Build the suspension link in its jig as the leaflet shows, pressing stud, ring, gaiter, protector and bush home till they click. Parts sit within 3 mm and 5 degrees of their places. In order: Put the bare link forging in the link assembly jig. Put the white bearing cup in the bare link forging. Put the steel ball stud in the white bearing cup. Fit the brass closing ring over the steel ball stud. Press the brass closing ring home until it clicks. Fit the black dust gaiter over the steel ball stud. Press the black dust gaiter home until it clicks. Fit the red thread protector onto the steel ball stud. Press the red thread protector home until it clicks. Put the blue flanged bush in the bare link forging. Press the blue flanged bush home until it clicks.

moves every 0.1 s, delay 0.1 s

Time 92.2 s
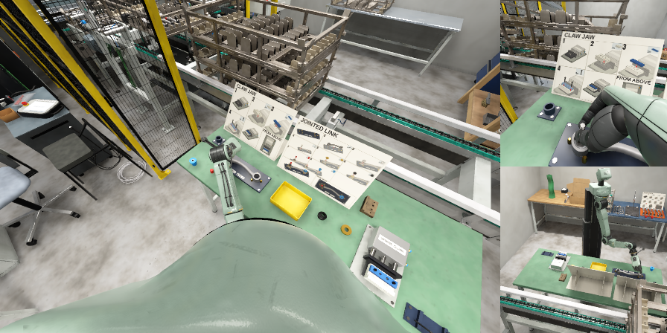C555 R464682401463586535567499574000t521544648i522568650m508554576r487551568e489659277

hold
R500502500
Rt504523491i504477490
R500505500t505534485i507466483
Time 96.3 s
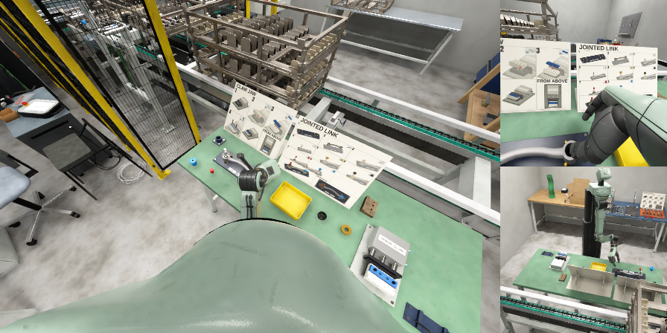C555 R514672361480586546592500539033t520521649i519592650m508553589r487549580e498666244

R546503479499516499500
R547503480499514499500
R547502481499513499500
R547502481499512499500
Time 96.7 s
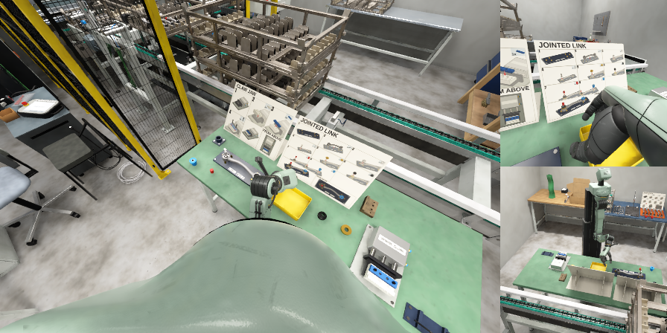C555 R534673352491587549599500517033t520521649i519592650m508553589r487549580e498666240

R546503479499511499500
R545503477499511499500
R544502475499512499500
R543502473500512499500
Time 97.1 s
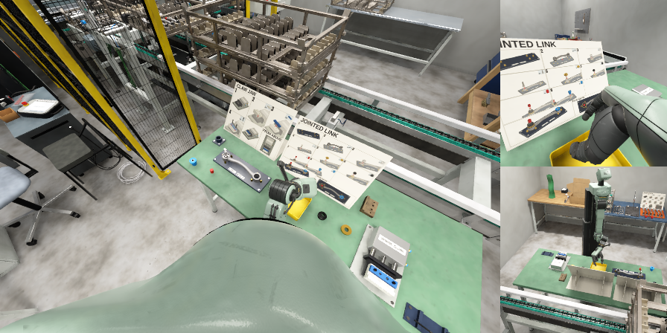C555 R555674342499587549600500500033t520521649i519592650m508553589r487549580e497666239

R541502471500511499500
R539502468499511500500
R538502466499512500500
R537502465499512499500
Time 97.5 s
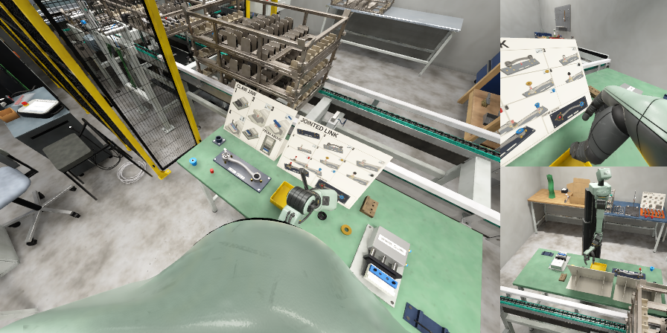C555 R573675329507587548599501484033t520521649i519592650m508553589r487549580e496666239

R534503463499512499500
R531503460499513499500
R528503459499513499500
R524503459499513499500
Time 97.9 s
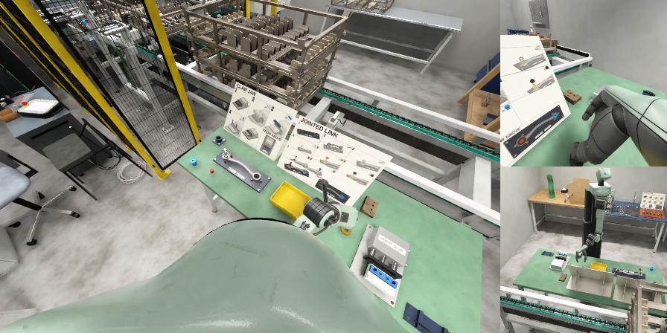C555 R588676312515588546594501467033t520521649i519592650m508553589r487549580e495666239

R519505460499514500500
R513511466499512500500
R508515474499509499500
R504514482499507499500
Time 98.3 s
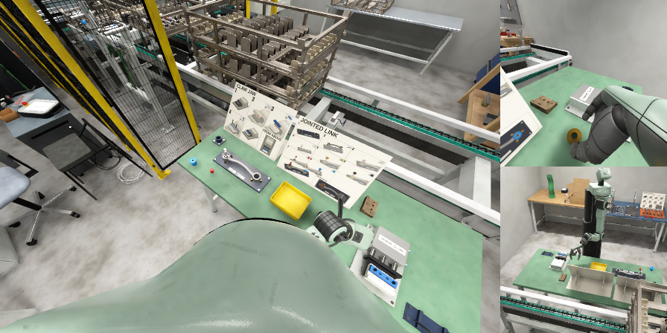C555 R597678295523588542586501450033t520521649i519592650m508553589r487549580e492666238

R502511489499505500500
R501506495
hold
hold
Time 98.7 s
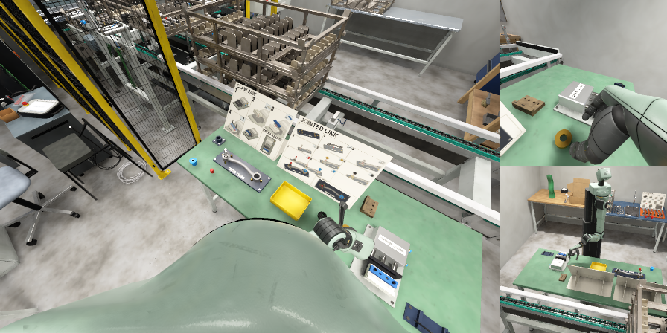C555 R599683290526588539583501444033t520521649i519592650m508553589r487549580e490666236

R500500500
R500501501
R503505505
R506511509
R508517513
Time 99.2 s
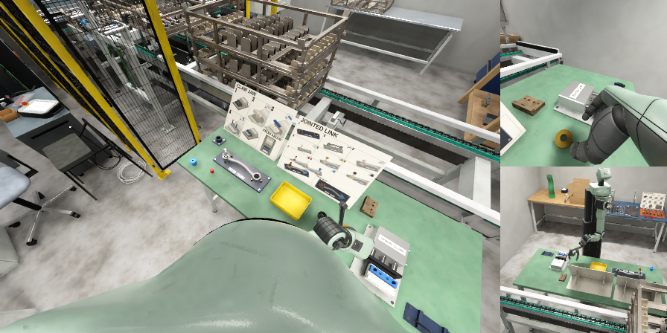C555 R599684290526588539583500444033t520521649i519592650m508553589r487549580e490666237

R509522514
R509524513500500499500
R507523511
R505518508
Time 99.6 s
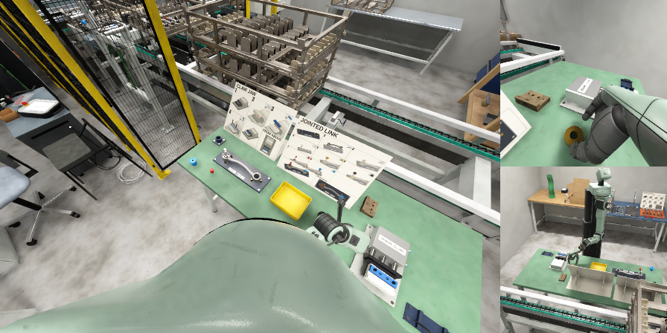C555 R603693296527588539583500444033t520521649i519592650m508553589r487549580e493666238

R503512505
R501506503
hold
hold
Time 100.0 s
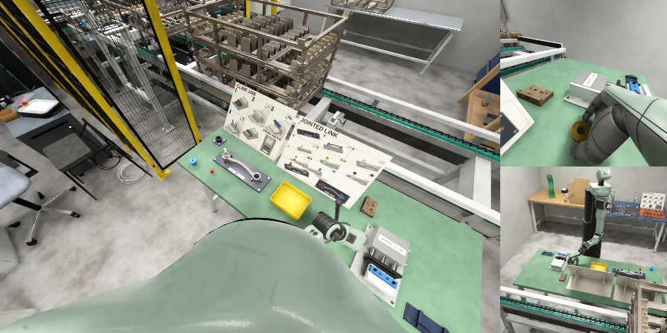C555 R605699299527588539583500444033t520521649i519592650m508553589r487549580e494666239

Rt500503500i500497500
Rt500507500i500493500
hold
Rt499505500i500493500
Rt499501499i500496499
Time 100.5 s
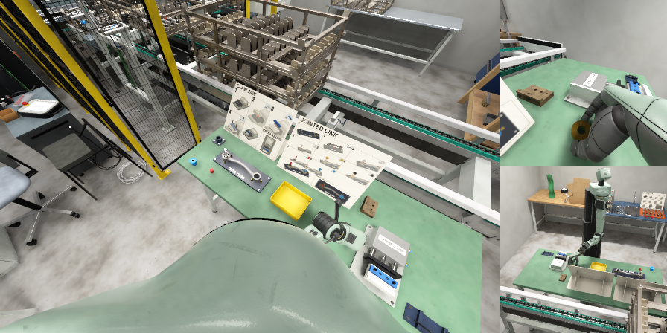C555 R605699299527588539583500444025t520525649i520587651m508552589r487549580e494666239

Rt500504499i501493499m500500499r500500499
Rt500509498i501490498m500500496r500500496
Rt501511498i501489498
R500499500t501511498m500500496r500500496
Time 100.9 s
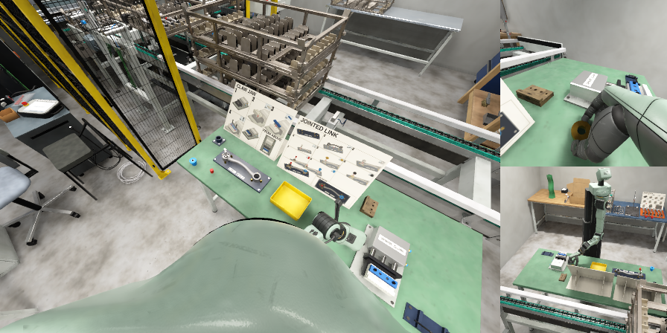C555 R605699299527588539583500444024t519525649i520585650m508552588r487549578e494666239

R500494500t501511498i501489498m500500496r500500497
R500487500m500500496r500500497
R500481500m500500496r500501497
R500478500
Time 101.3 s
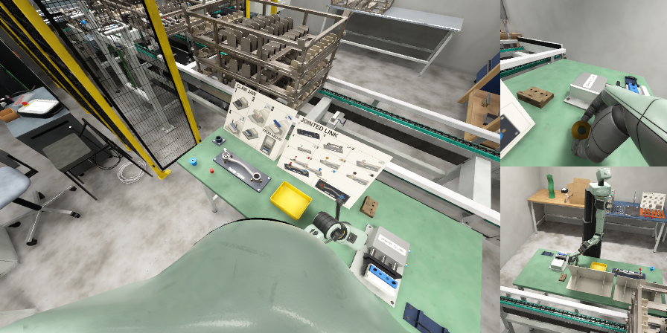C555 R604696299527588539583500444023t520526648i520585650m508553582r487549573e495666239

R500479500m500500496r500501497
R500484499
R500491500m500501497r500501497
hold
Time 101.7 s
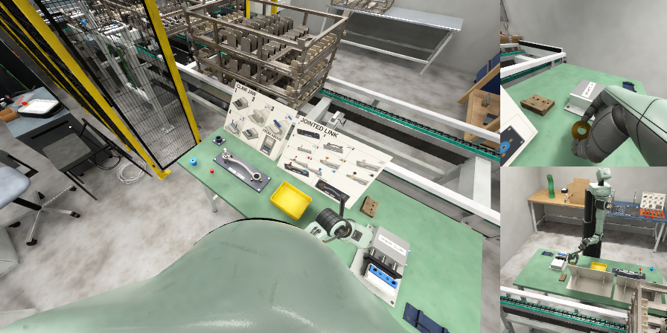C555 R604688299527588539583500444023t520526648i520585650m508553577r487550570e497666241

hold
hold
R500492500
R499484500
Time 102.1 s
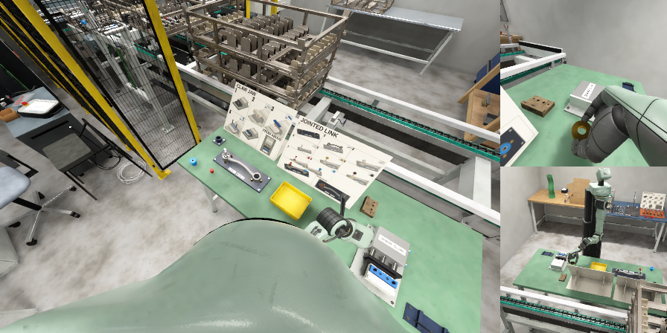C555 R605687299527588539583500444024t520526648i520585650m508554576r487551568e497666241

R496479503
R491478508500499500500
R483483516500497500500
R476490523500496500500
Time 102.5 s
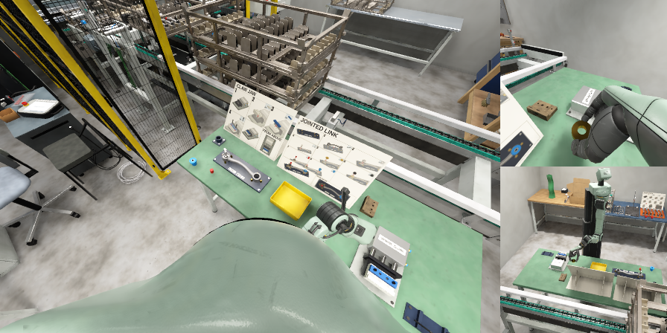C555 R602678302527588539583499445024t520526648i520585650m508554576r487551568e499666243

R470494529500494500500
R467497533500492501500
R466498536500490501500
R465498536500488501500
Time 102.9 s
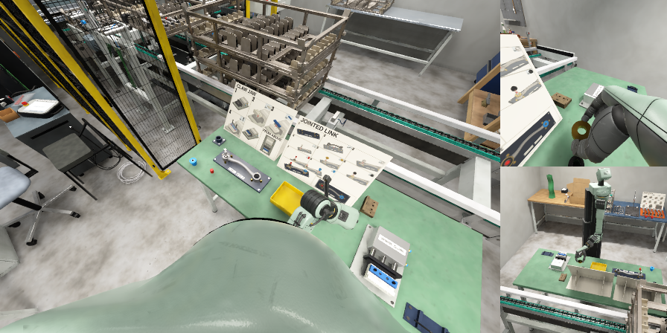C555 R588675315523588541588499453024t520526648i520585650m508554576r487551568e498666242

R464498535501487501500
R463498534501487501500
R462498532500487501500
R461498531500486500500
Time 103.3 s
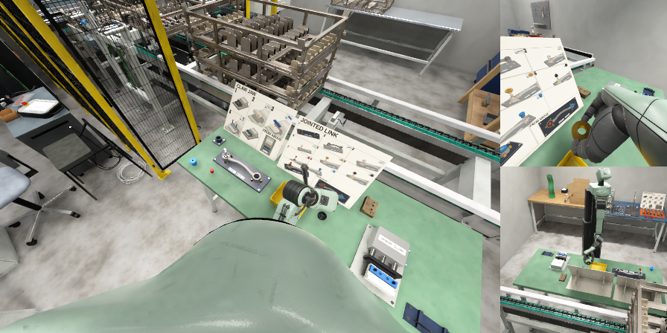C555 R571674331515588545595499470024t520526648i520585650m508554576r487551568e498666243

R459498529501486501500
R458498527501486501500
R457498525501486501500
R455498524500485501500
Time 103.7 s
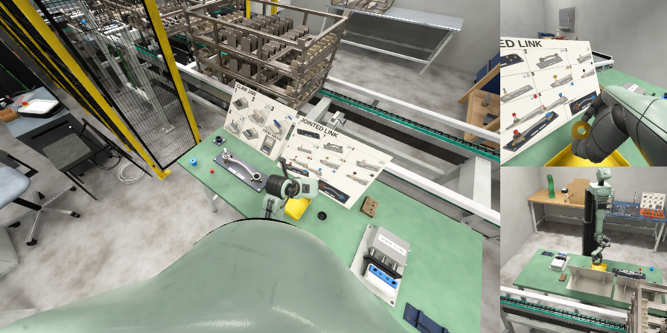C555 R553674344506588547599499490024t520526648i520585650m508554576r487551568e499666243

R455498523500485501500
R456498522501484501500
R456498522501483501500
R457497523500482501500
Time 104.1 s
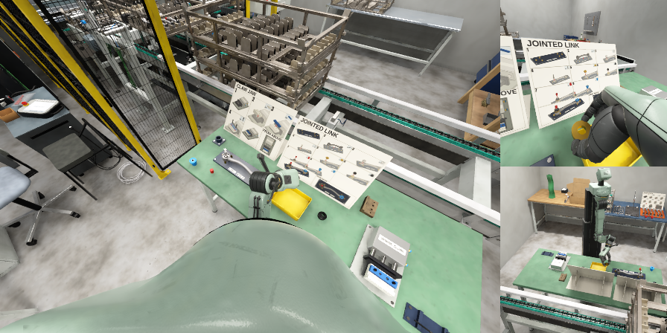C555 R532673354495588547599499513024t520526648i520585650m508554576r487551568e498666244

R460498524500482501500
R463498524500482501500
R464498524501481501500
R465498525501481501500
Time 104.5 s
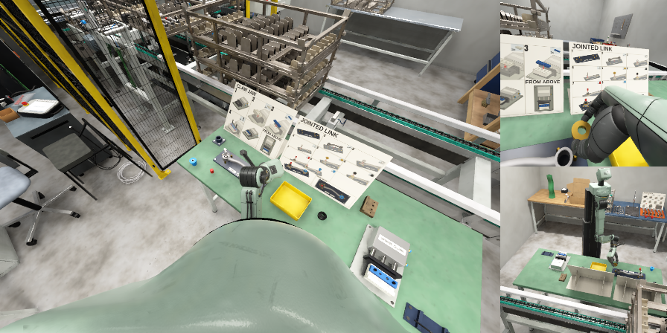C555 R516672363484589544593499536024t520526648i520585650m508554576r487551568e498666249

R463497527500483500500
R461497529500485500500
R460498531501487501500
R460498530501489501500
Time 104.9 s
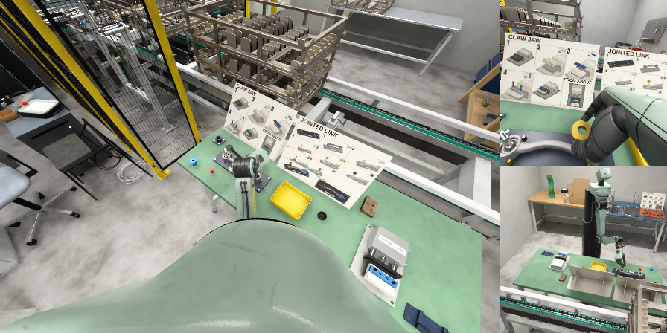C555 R497671376473589537580499560024t520526648i520585650m508554576r487551568e497665257

R461497528500491501500
R463497527500493501500
R469497524501494500500
R475498519501495500500
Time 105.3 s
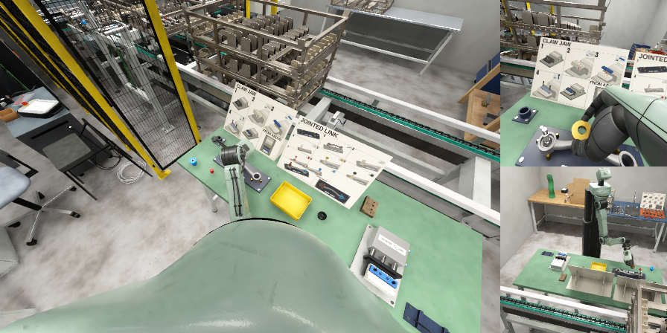C555 R480670389467588533571500570024t520526648i520585650m508554576r487551568e494662269

R482499513500497501500
R488499509500498501500
hold
R499499501
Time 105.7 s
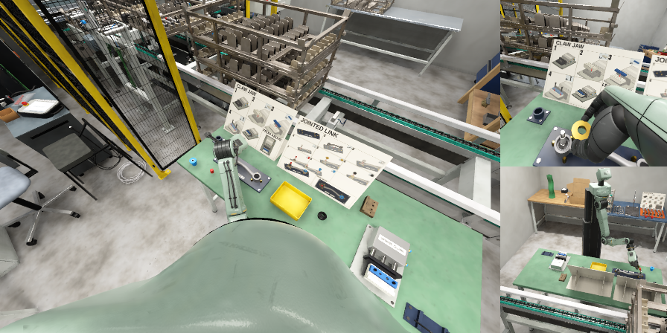C555 R472670394466588532568500573024t520526648i520585650m508554576r487551568e491660276

hold
Rt502511499r500501499
R499500500
R495501504
R490502508
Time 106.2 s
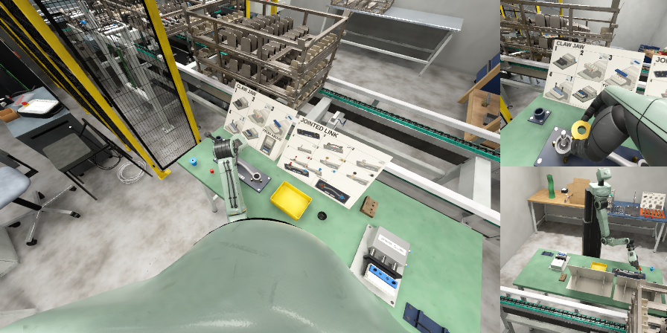C555 R472670394466588532568500573024t520526649i520585650m508554576r487552567e491660276

R487502511
R486503512
R487504510
R490504508
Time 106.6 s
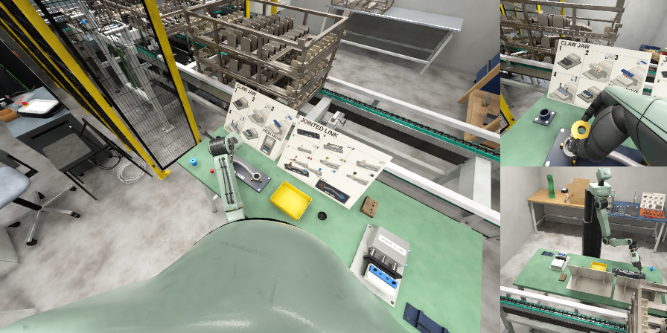C555 R467671399466588532568500573024t521526649i520585650m508554576r487552567e488658280

R495505505501500500500
R498508501
R500508500
R500507500
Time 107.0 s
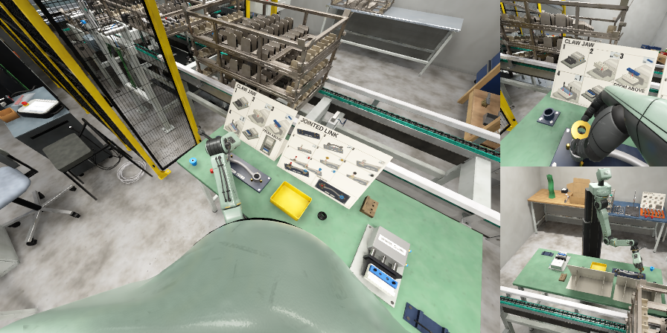C555 R464674401466588532568500573024t521526649i520585650m508554576r487552567e487658281

R500509500
R500513500
R500517500
R501520499
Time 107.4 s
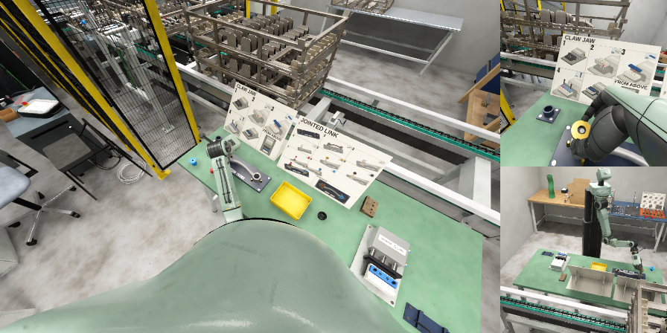C555 R464679401466588532568500573024t521526649i520585650m508554576r487552567e488658280

R501519499
R500515500
R500510500
R500508499
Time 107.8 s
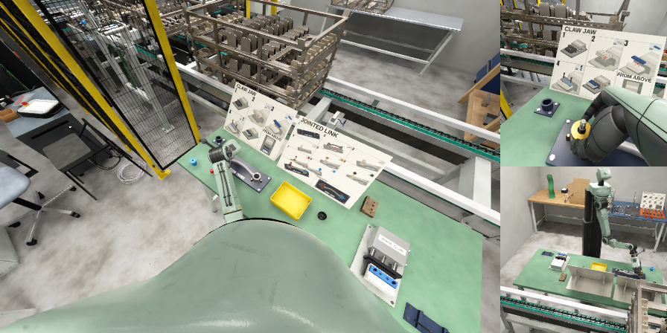C555 R464687401466588532568500573024t521526649i520585650m508554576r487552567e488659278

R500506500t500511498
R500505500
hold
hold
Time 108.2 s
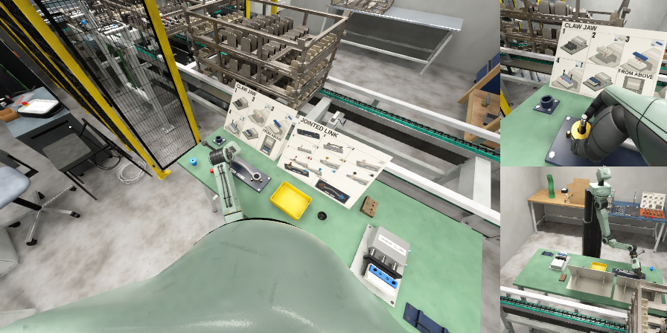C555 R464690401466588532568500573024t520526649i520585650m508554576r487552567e489660277

hold
Rt500508498i501492498
Rt500503500i500497500
Rt500499500i500501500
R500500500
Rt500499500i500501500
Rt500499500
Rt500497500i500503500
Rt500497500
Rt500498500i500503500m500500502r500499502
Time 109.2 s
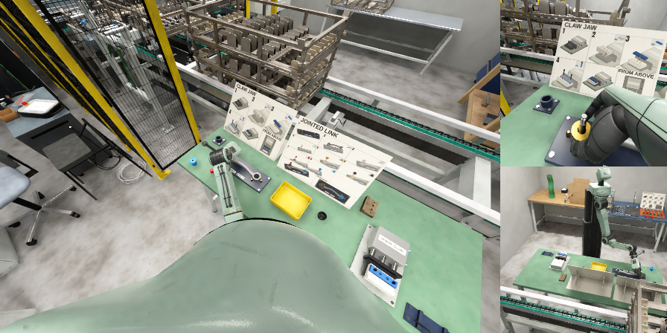C555 R464690401466588532568500573029t520523649i519588650m508554576r487552567e489660277

Rt500500499i500501500m500499507r500498506
Rt500501500m500500507
R500495500i500499500m500500507r500499507
R501490499m500500507r500499506
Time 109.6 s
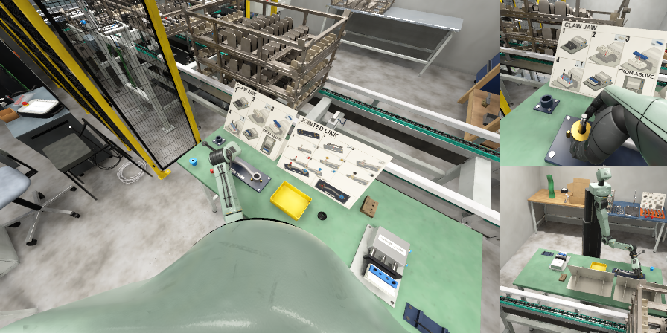C555 R464690401466588532568500573030t520522649i519590650m508553583r487550573e489660277

R501489499r500499506
R501491500
R500495500
Rm500500501
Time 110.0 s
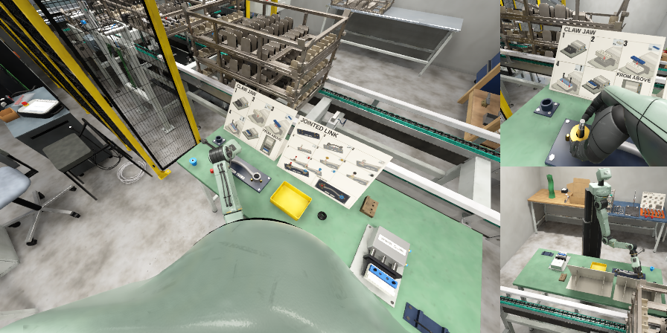C555 R464686401466588533568499573029t520523649i519590650m508553589r487549579e488659277

hold
Rt499502500i500497500
Rt499506500i500493500
Rt500509500i501490500
Rt500511500i501493500
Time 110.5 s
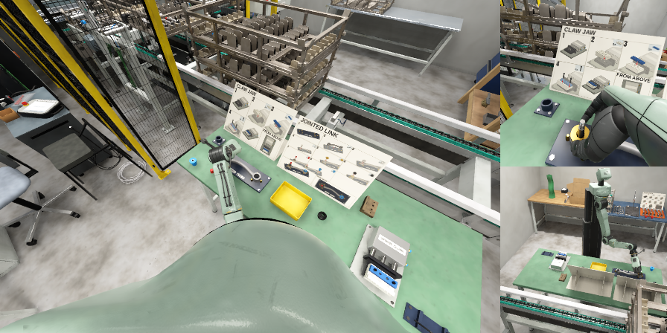C555 R464686401466588532568500573023t519526649i520585651m508552589r487549580e488659277

Rt500505500i501493500
Rt500505500
Rt500506498i501491498m500500499r500500499
Rt500501500i500499500m499500500r500499500
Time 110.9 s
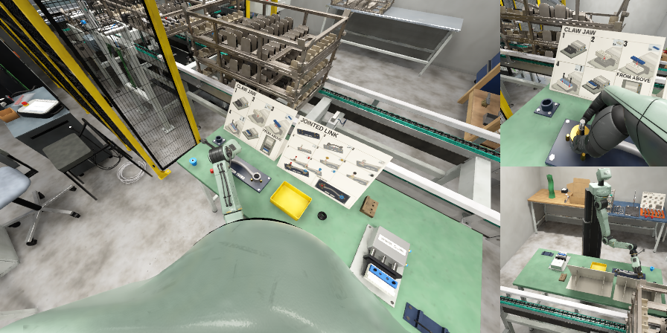C555 R464686401466588532568500573011t520535649i521577651m508553589r487549580e488659277

Rt499500500r500500501
R500503500t500498501m500500501r500500501
R500506500
R500507500
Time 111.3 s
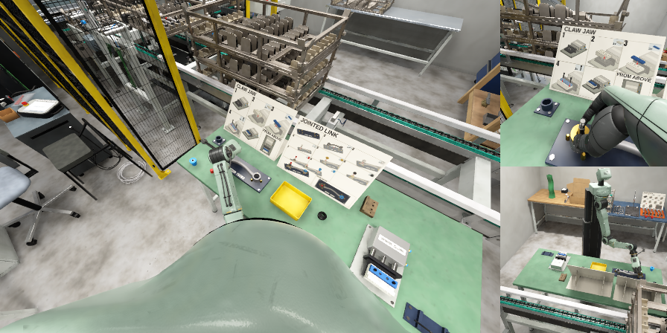C555 R464687401466588533568499573009t519536649i521576651m508553590r487548580e488659277

R500508500
R500511500t500501500i499501500
R500514500
R500516500i499502500
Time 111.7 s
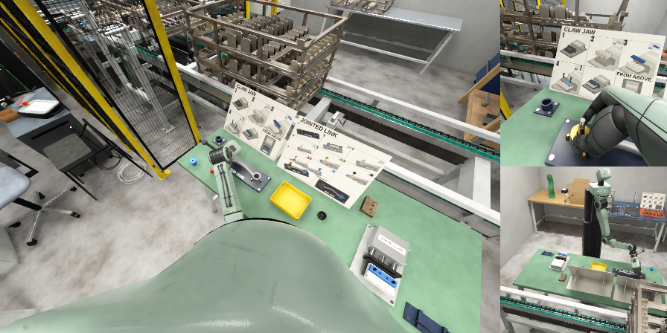C555 R464687402466588534568498573010t520535649i521575650m508553590r487548580e488660278

R499518500t500502499
R499518499t500503499
Rt500504499i499504501
Ri498504501
Rt499505499i498505501
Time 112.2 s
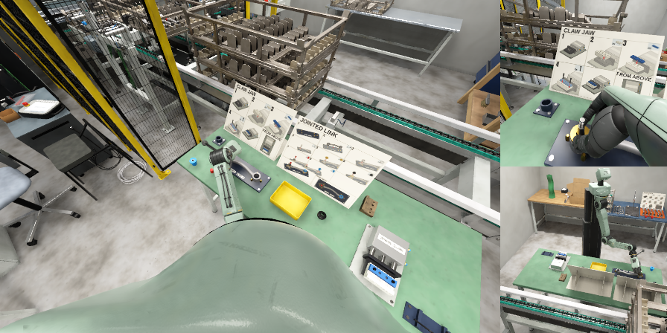C555 R464687403466587535568497573010t520534649i522574649m508553590r487548580e488660278

R499516500t499502498i497507501
R500510499i497508501
R502501498i497509502
R506488495497501500500t500501500
R511474491i498506501
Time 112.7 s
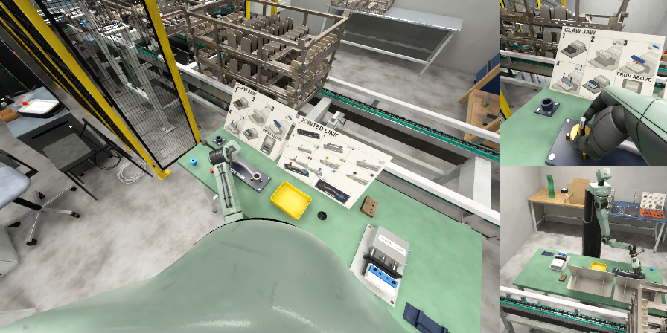C555 R465687401466588534568498573010t519535647i521577650m508553590r487548580e489660276

R517470485500502500500t500497501
R523477479500503500500t501492501i500503499
R529488474499503500500t501490501i500504499
R536496471499504500500i500504499
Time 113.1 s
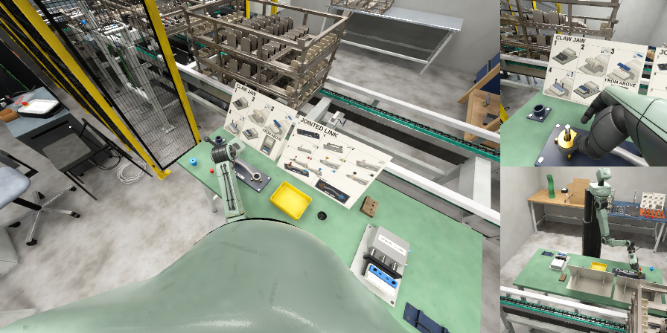C555 R472676395467588534571499571016t519533648i520584651m508553590r487548580e491661274

R539500468500505500500t500496500
R540501466500505500500
R540501466499506500500
R540501467499509500500
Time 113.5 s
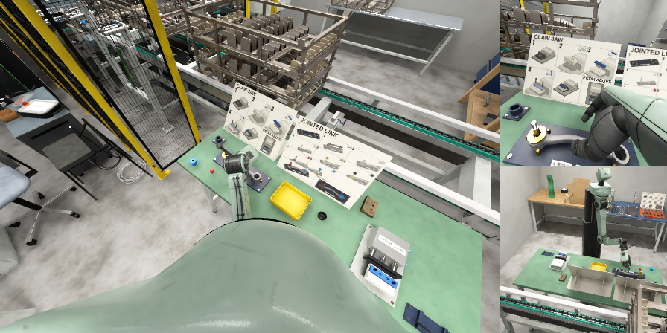C555 R488675381469588536575499566026t520525649i520587650m508553590r487548580e496664260

R540502467500512500500
R540502468500515499500
R540501470499517499500
R540501473499518500500
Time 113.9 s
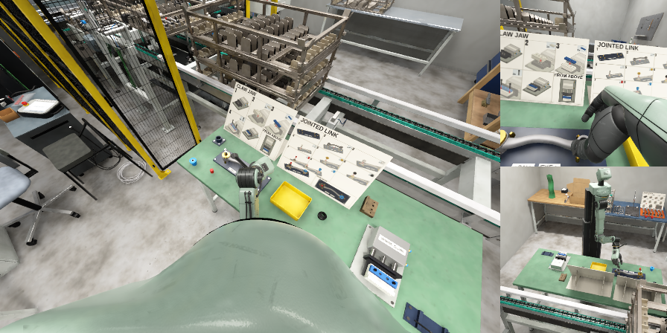C555 R506675366475588541586500552026t520525649i520587650m508553590r487548580e498666246

R543502475499518500500
R546501477500517499500
R547501479500515499500
R548500480499513499500
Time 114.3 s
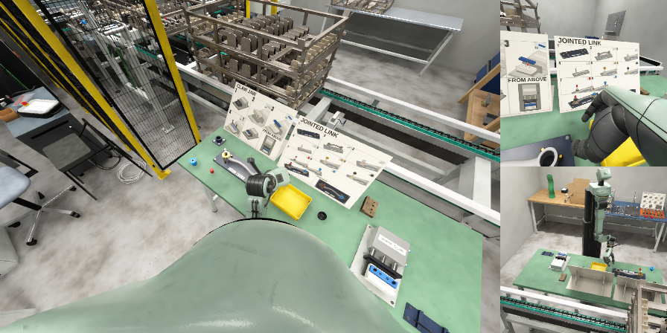C555 R526676355486588546596501528026t520525649i520587650m508553590r487548580e498666240

R547501480499512499500
R547501479500512499500
R546501477500512499500
R544501474499513499500
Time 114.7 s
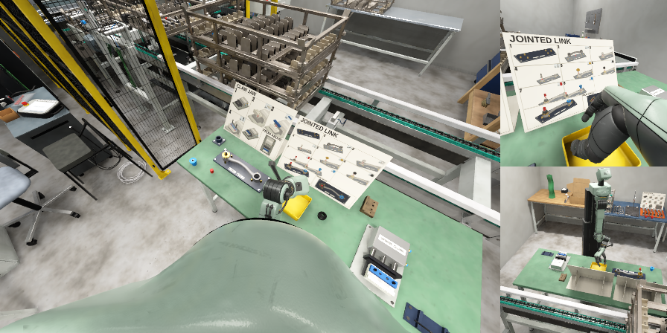C555 R547676346495588548600501510026t520525649i520587650m508553590r487548580e497666238

R541501470499514499500
R538501466500515499500
R532500462500517499500
R526500459499518499500
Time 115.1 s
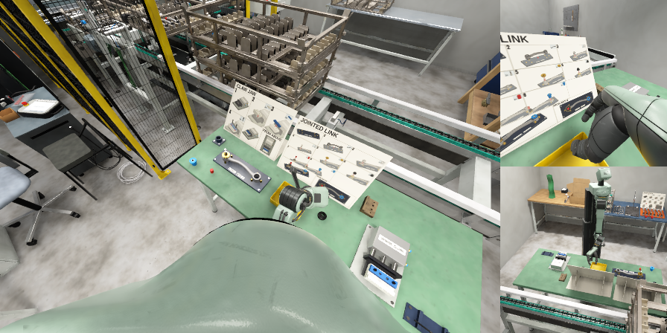C555 R565676332504588548599501490026t520525649i520587650m508553590r487548580e495666237

R519502459499518499500
R514504462499517499500
R509508468499515499500
R506510476499512500500
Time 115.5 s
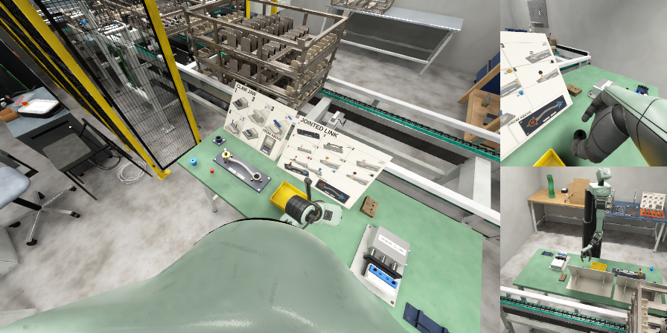C555 R575677315517588545593501464026t520525649i520587650m508553590r487548580e491665232

R504511483499509500500
R502509489500506499500
R501505495500503500500
hold
